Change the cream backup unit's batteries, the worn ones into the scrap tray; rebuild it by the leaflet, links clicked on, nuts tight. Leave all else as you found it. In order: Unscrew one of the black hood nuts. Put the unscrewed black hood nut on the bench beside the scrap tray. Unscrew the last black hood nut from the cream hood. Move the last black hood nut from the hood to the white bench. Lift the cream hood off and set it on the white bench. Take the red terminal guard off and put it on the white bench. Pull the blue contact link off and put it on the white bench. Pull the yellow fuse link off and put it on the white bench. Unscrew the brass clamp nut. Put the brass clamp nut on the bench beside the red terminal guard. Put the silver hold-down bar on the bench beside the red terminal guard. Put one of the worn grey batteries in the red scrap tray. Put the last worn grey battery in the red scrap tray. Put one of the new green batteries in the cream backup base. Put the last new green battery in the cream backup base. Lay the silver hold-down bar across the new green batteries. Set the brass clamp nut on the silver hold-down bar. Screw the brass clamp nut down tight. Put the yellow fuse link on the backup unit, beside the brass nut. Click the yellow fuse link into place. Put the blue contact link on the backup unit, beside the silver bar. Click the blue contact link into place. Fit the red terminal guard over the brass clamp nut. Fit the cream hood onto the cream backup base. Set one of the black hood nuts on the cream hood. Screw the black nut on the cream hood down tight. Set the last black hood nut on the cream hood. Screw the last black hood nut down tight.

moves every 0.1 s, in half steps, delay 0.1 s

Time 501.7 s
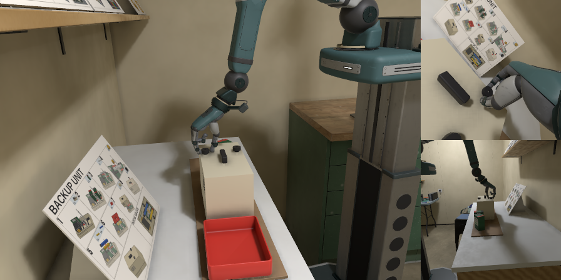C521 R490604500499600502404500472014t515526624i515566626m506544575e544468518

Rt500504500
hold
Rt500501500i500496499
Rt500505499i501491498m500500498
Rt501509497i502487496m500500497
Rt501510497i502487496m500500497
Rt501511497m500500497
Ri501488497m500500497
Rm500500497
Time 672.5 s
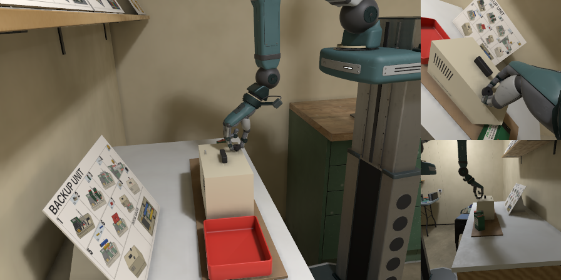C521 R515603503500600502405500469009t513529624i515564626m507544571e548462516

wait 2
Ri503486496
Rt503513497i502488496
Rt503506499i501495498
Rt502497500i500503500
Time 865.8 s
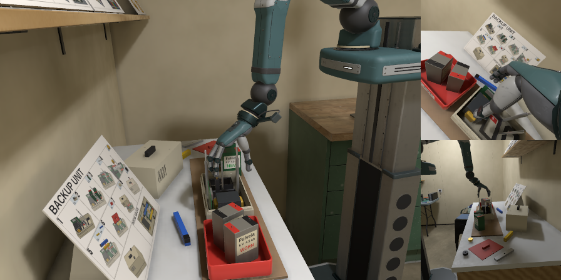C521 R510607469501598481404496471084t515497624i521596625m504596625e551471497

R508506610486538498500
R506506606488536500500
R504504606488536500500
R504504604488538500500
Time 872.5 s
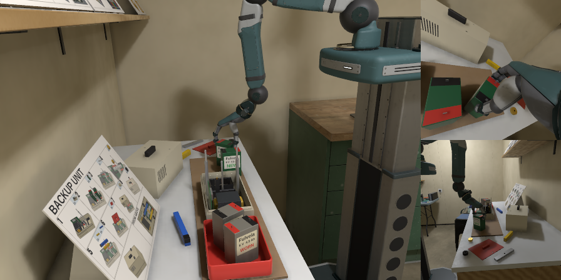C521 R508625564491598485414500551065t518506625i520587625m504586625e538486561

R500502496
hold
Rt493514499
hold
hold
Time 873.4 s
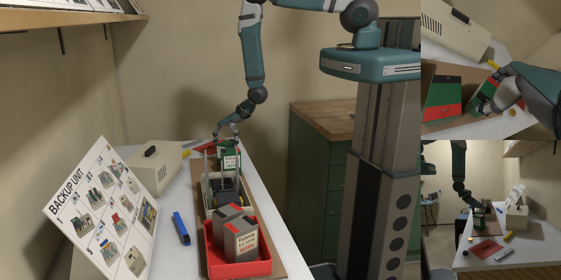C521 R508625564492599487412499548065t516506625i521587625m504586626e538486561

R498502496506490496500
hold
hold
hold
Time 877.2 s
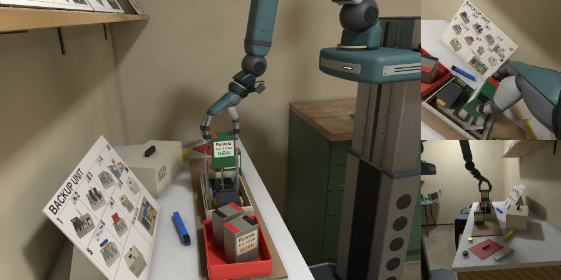C521 R504594490503599488402501482064t515507625i521586625m505586626e554455514

R502596498
R502574500
R500550502
R500522502
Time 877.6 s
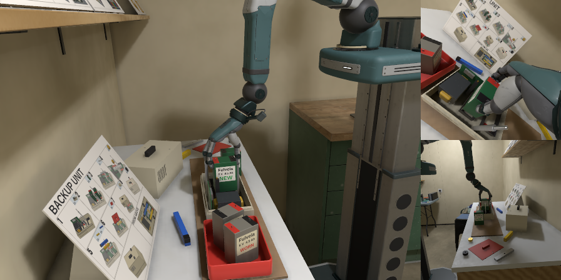C521 R505613489503599488402501481064t515507625i521586625m505586626e544472510

hold
hold
hold
hold
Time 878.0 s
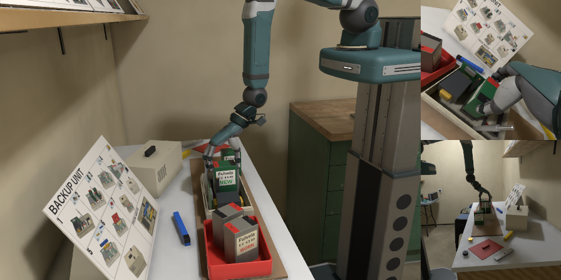C521 R505615489503599488402500482064t515507625i521586625m505586626e543476509

R500496502500500500500
hold
Rt504536494m499488497
R500494502
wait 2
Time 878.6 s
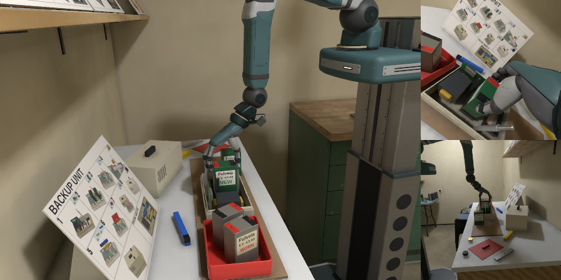C521 R505615489503599488402500482064t516507625i520586625m504585625e542476509

hold
R500498502
R498500504498502502500
R496502506498504502500t501536493
R498504504
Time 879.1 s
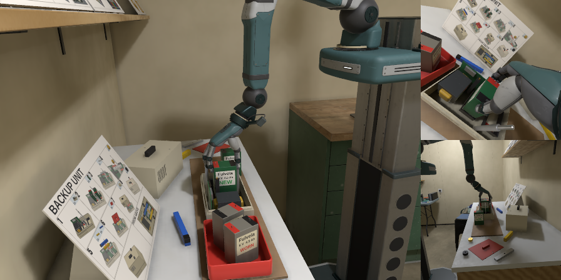C521 R504615489502599487402500482064t517507625i520586625m503585625e542476509

R500504502
R500504500
R500504500
R500504502
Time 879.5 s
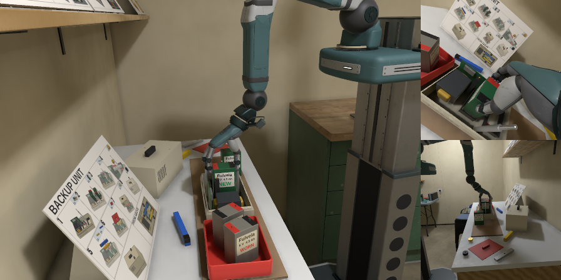C521 R504617490502599486401500483064t516507625i520586625m503585625e541478509

R500504502
R500506502
R500506502
R500506502
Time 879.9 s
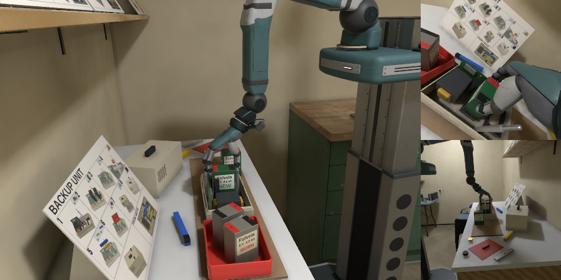C521 R504619490502599487401500483064t516507625i520586625m503585625e541480509

R500506504
R500506504
R500506502t501535494m501488498
R500506502
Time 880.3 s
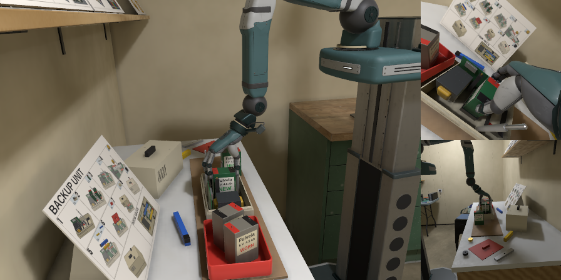C521 R504621490502599487401499483064t516507625i520586625m503585625e540482509

R500508502
R500506502
R502504502
R500496502
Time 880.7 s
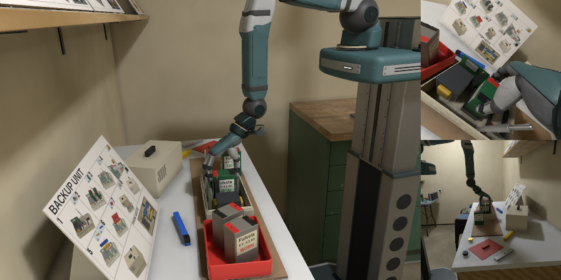C521 R504623490502599487401499483064t516507625i520586625m504585625e539484509

hold
hold
hold
hold
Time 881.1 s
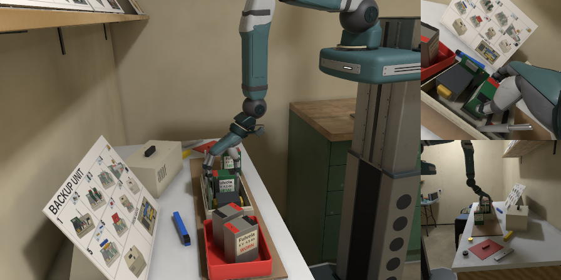C521 R504623490502599487401500483064t516507625i520586625m504585625e539484509

hold
R502500502t500520498i500487499m500493499
Rt500502500i500499500m500499500
Rt500498500i500502500m500502500
Rt500496500i500504500m500504500
Rt500491500i500508500m500509500
R500500500t499491500i500510500m500510500
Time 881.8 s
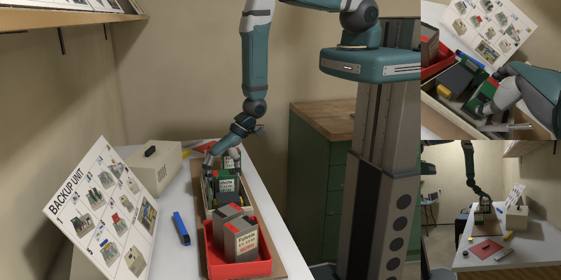C521 R504623490502599487401499483069t516504624i521589625m504588626e539484509

Rt499495500i500505500m500506500
Rt499500500m500501500
hold
Rt500501500
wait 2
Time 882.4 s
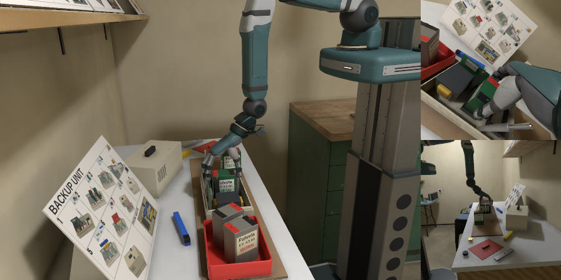C521 R504623490502599487401499483084t515497625i521596625m504596626e539484509

R500482500
R502464502
R506442506
R516430514502498502500
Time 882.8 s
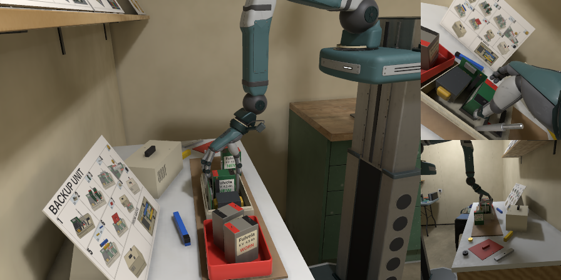C521 R504619490502599487401499483084t515497624i521596625m504596626e540481509

R537436537506496502500
R555454561510494504500
R560474579514494504500
R554490591516496504500
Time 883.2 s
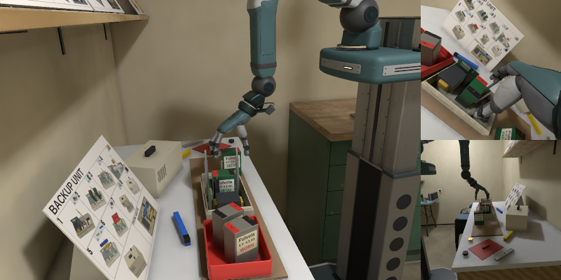C521 R512607499499600492402498481084t515497624i521596625m504596626e545468514

R538502601518500502500
R520508606518504502500
R500512608518506502500
R484514606518506502500
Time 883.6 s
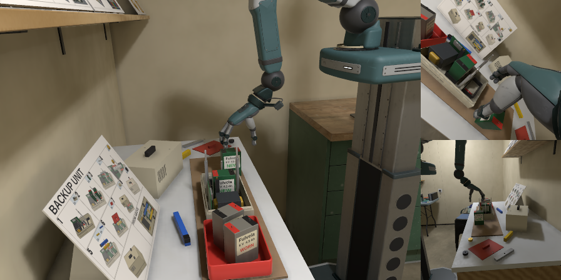C521 R519607520497600504402498481084t515497624i521596625m504596626e543466524

R472520601516506500500
R466526589514506500500
R471530563510504500500
R483528536506502500500
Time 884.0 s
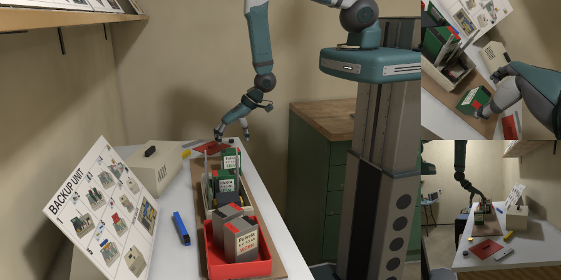C521 R513612538497599514401500485084t515497624i521596625m504596626e540470538

R494516516
hold
R500500502
R500500502
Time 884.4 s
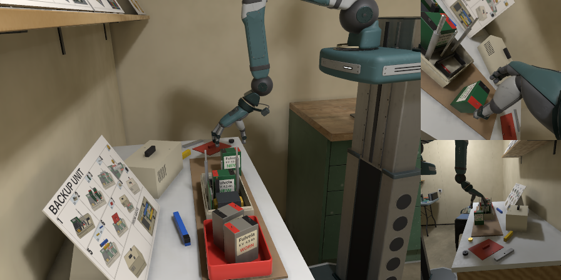C521 R512615541498599516401500485084t515497624i521596625m504596626e539474541

hold
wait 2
R500512500
R500526502
R500538502
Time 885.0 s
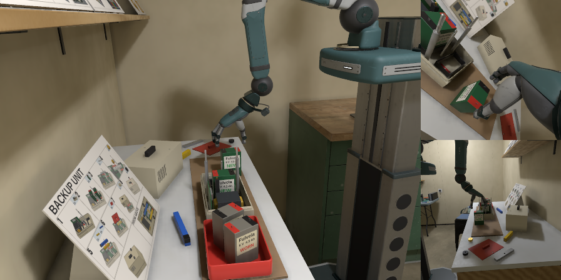C521 R512615542498599516401500485084t515497624i521596625m504596626e538475541

R500540500
R502538500
R502532500
R500518500
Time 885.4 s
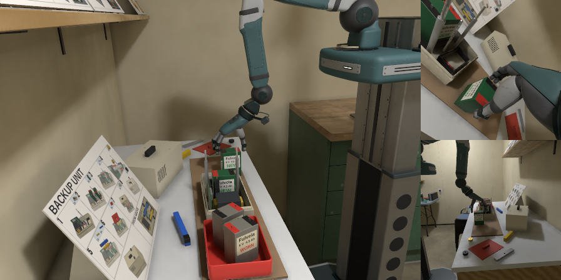C521 R512623542498599516401500485084t515497624i521596625m504596626e535482542

R498506500500500502500
R500500500
hold
Rt500504500i501495500m500496500
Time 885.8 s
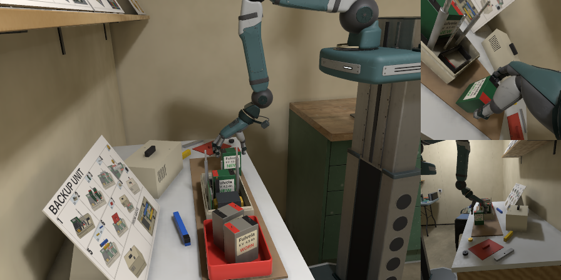C521 R512626542497599516401499485084t515497624i521596625m504596626e534485542

hold
Rt500504500i500495500m500496500
Rt500504500i500495500m500495500
Rt500504500i500495500
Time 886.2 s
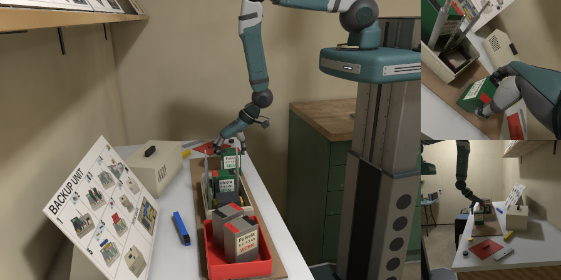C521 R512626542497599516401499485076t515501625i521591625m504592626e534485542

Rt500504500i500495500m500495500
Rt500504500i500499500m500495500
Rt500501500m500499500
Rt500504500i500496500m500499499
Rt500509500i500492500m500497499
Rt500513500i500490500m500495499
hold
Rt501514500i499490500m500494500
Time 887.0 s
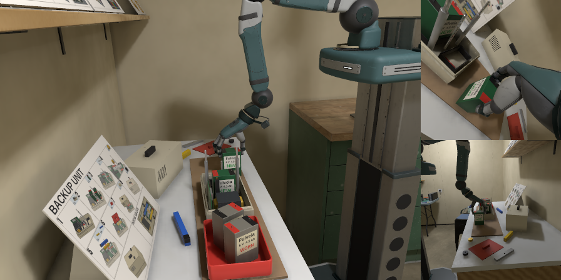C521 R512626542497599516401499486065t515506625i521586625m504587625e534485542

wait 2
R500500500498504500500
R500500502494508498500
R500500502490516498500
R500500504486520498500
R500500506484524498500
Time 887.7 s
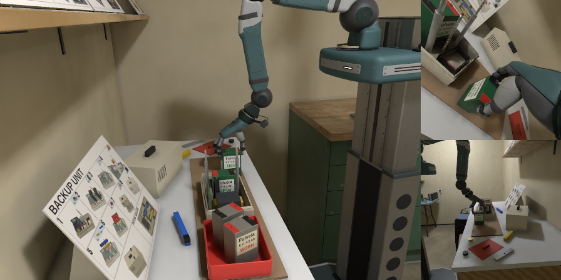C521 R512626542499599512400500491065t513506625i521586625m504587626e535485542

R500498506482526500500
R500500506484524500500t505514499
R500500506486522500500
R500500506488518500500
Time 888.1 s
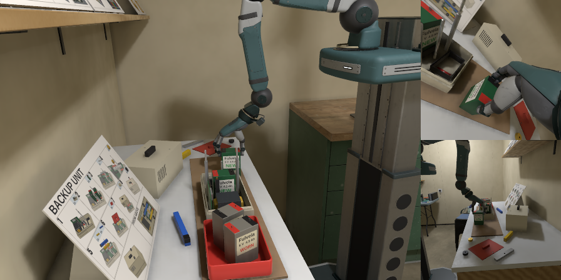C521 R512626542500600501400499507065t513506625i521586626m504587625e535485543

R502500504490514500500
hold
hold
hold
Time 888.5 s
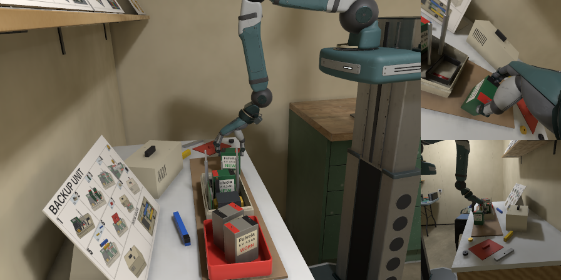C521 R512626542499600495401500517065t515506624i521586626m504587625e535485544

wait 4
Rt504522499i499485499m500492499
Rt504533495i499478497m500488498
Rt504534495i499477497
Rt504535494i499476496m500487498
hold
Ri499476497
R500496500
R500482500
R500462496
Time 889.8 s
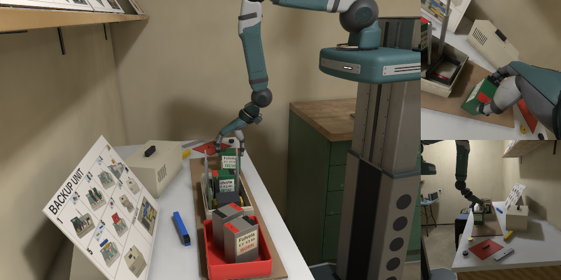C521 R512626542499600495401500517064t515507625i521586625m504586625e535485544

R492434480500496502500
R485412460500490502500
R477416436500484500500
R472432415500478500500
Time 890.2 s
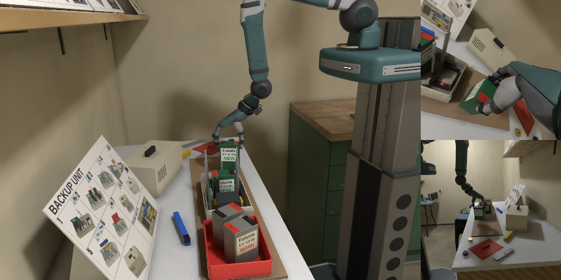C521 R510615538499600495401500513064t517507625i521585625m504586625e539474541

R468454401498476500500
R466472399498478500500
R472508417498482500500t501535494
R481536440500486502500
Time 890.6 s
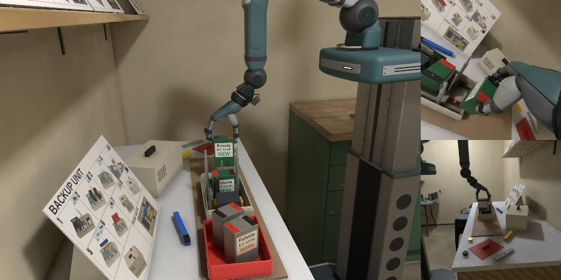C521 R504605520500600494400500498064t517507625i521585625m504586625e543465529

R491548468
R496540488
R502520498
hold
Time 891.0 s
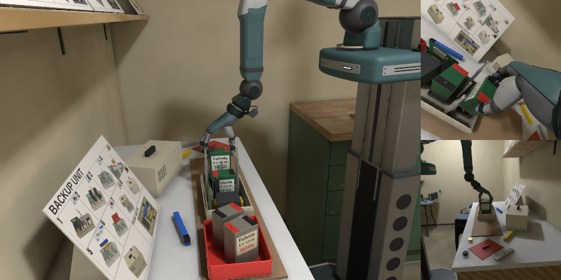C521 R501614513500600494400500492064t516507625i521585625m504586625e540474524

Rt500535494i500477497
R500496500500500500500
R500496500
hold
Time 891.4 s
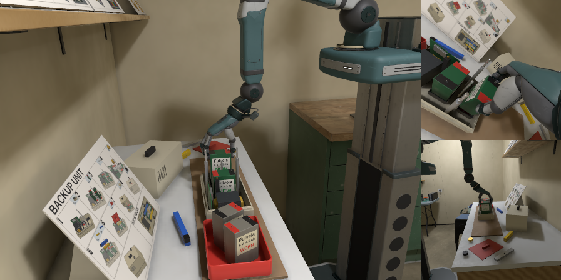C521 R502615513500600494400499492064t515507625i521585625m504586625e539475523

hold
R502496500
R502500502502496502500
R502504502504496502500
R500506502
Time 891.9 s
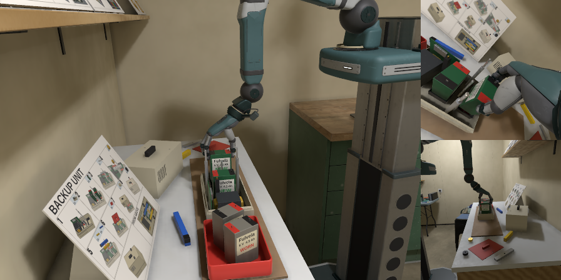C521 R502615513500600494400499491064t515507625i521585625m504586625e539475523

R500506500
R500504500500500500500
R502504500
R502504500
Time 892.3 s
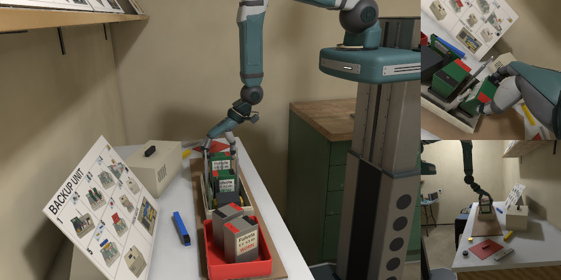C521 R502617513499600495401499490064t515507625i521585625m504586625e538477523

R502504500
R500504500
R500504498
R500504498
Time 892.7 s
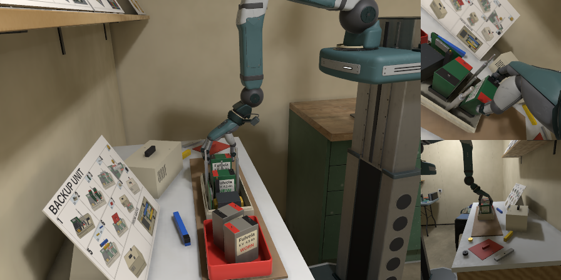C521 R502619513499600495401499490064t515507625i521585625m504586625e537479523

R502504498
R502504498
R502504498500498500500
R502502498
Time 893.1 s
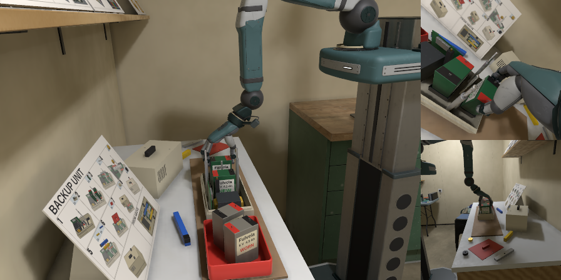C521 R502621512499600495401499489064t515507625i521585625m504586625e537481523

R502504498
R500504498
R500506498
R502506498
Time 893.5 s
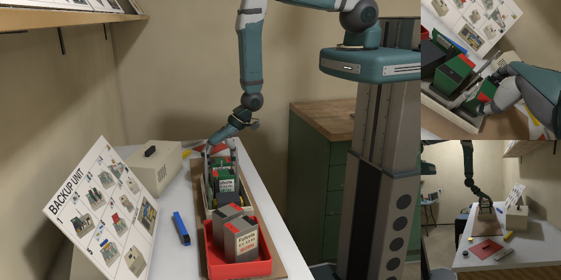C521 R502623512499600496401499489064t515507625i521585625m504586625e536483523

R502504498
R500494500
R502494502
hold
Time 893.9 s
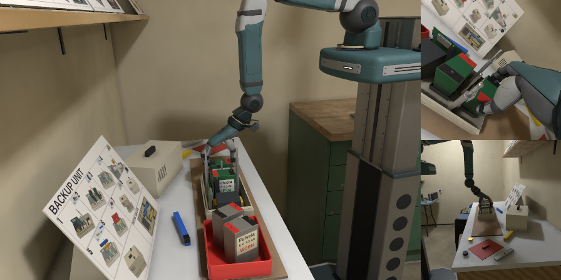C521 R502623512500600496401499489064t515507625i521585625m504586625e536483523

hold
hold
R500496498
R500500498t502526497i499482498m500491499
Rt501509500i500494500m500497500
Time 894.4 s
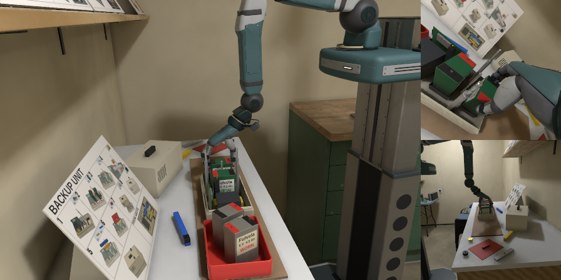C521 R502623512499600496401499489064t515507625i521585625m504586625e536483523

R502500498t500499500i500501500m500501500
Rt499497500i500503500m500503500
Rt499495500i500505500m500505500
Rt500490500i500511500m500511500
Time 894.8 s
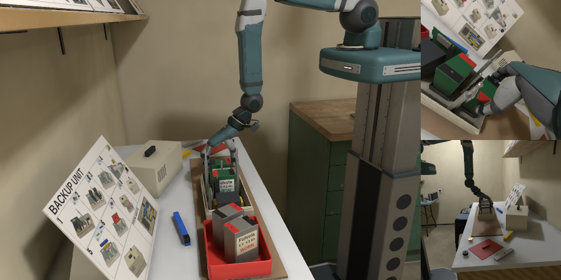C521 R502624512499600496401499489068t515504625i521588625m504588625e536483522

Rt500493500i500508500m500508500
Rt500497500i500503500m500503500
Rt500501500
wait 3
R500482500
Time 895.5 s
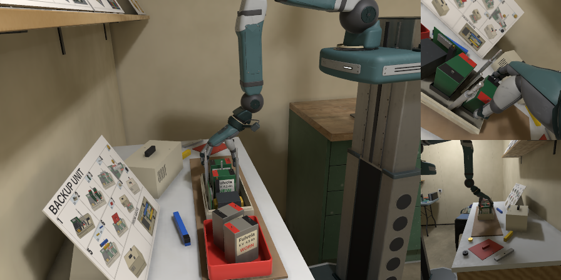C521 R502623512499600495401499489084t515497625i521596626m504596626e536483522

R500466500
R500460500
R502464502
R500478500
